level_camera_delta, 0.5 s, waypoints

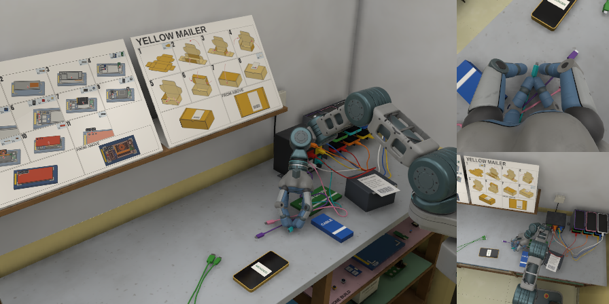R 184 833 1101, -14 75 -65, -58 47 66, 20, tips 0 -28 158, 28 0 158, 0 11 158, -8 0 156. Base. Camera 854, -1 47 88, 100 1 0

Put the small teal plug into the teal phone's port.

R500494500500500500504t500507500i494500500m500510500r492500502 B500500500
